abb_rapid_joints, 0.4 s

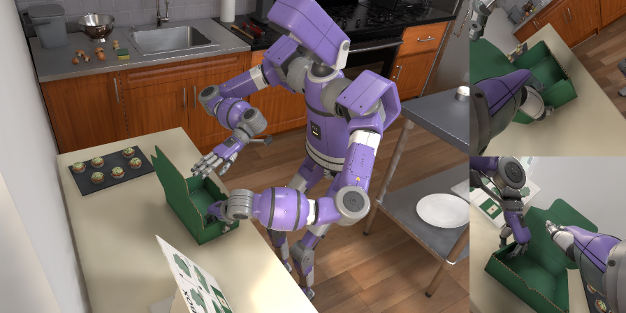R joints 78 31 -77 132 6 -91 73, 461 2 990, 37 8 -93, 91 19 37, 30, tips 58 103 74, 26 142 99, 4 153 103, -17 143 99. L joints 76 38 -59 84 89 -70 -54, 511 112 880, 0 2 -100, -7 100 2, 5, tips 15 -39 122, 21 -58 125, 4 -60 124, -12 -65 121. Torso joints 458. Base. Camera 947 782 1772, -46 -65 -60, -84 54 5
T_ROB_R: MoveAbsJ [78.3,31.4,-76.5,132.4,6.1,-90.9,73.1], vmax, fine, tool0;
T_ROB_R: g_MoveTo 29.5;
T_ROB_R: Set_thumb [58.4,102.6,73.8];
T_ROB_R: Set_index [26.2,141.6,99.3];
T_ROB_R: Set_middle [3.8,152.8,103.0];
T_ROB_R: Set_ring [-17.5,143.5,99.1];
T_ROB_L: MoveAbsJ [75.6,38.3,-58.5,83.7,89.5,-69.7,-53.9], vmax, fine, tool0;
T_ROB_L: g_MoveTo 5.1;
T_ROB_L: Set_thumb [15.4,-38.6,122.2];
T_ROB_L: Set_index [20.5,-57.9,125.4];
T_ROB_L: Set_middle [3.7,-59.5,124.2];
T_ROB_L: Set_ring [-12.1,-65.0,120.8];
Set_torso [457.8];
Set_base [0.0,0.0,0.0];

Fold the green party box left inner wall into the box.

T_ROB_R: g_MoveTo 0.0;
T_ROB_R: Set_thumb [28.5,50.7,84.6];
T_ROB_R: Set_index [17.9,48.7,125.3];
T_ROB_R: Set_middle [5.7,43.7,79.4];
T_ROB_R: Set_ring [-10.0,40.7,74.6];
T_ROB_L: g_MoveTo 0.0;
T_ROB_L: Set_thumb [15.5,-49.6,118.2];
T_ROB_L: Set_index [20.1,-47.9,121.8];
T_ROB_L: Set_middle [3.9,-57.4,123.5];
T_ROB_L: Set_ring [-12.1,-65.4,121.2];
